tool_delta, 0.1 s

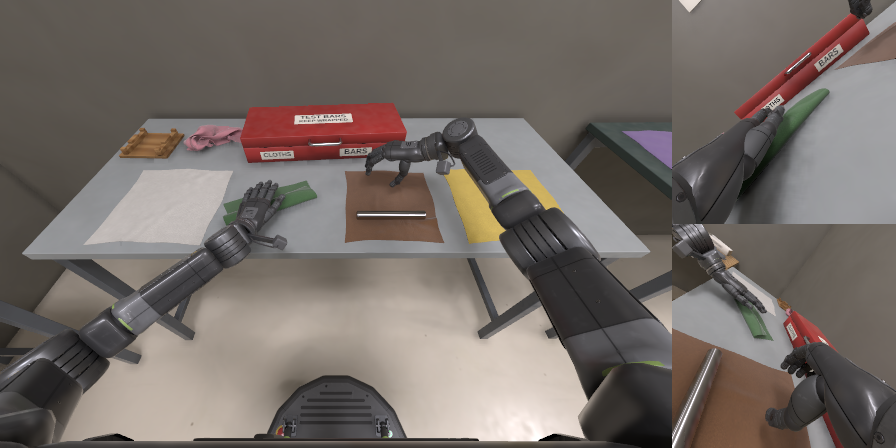R 131 469 565, -33 94 11, -88 -34 32, 62, tips 15 8 124, 21 85 126, 4 85 125, -13 86 121, -27 88 109. L -192 556 478, 5 88 47, -8 47 -88, 30, tips 55 -104 74, 27 -143 97, 5 -153 102, -18 -145 97, -40 -123 85. Base. Head 0 49. Camera 1396, 0 77 64, 100 0 0

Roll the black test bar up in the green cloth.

R500500500500500500501t500500500i500500500m500500500r500500500l500500500 L508512493500500500499t500500500i500501501m500500500r500500500l500500500 B500500500
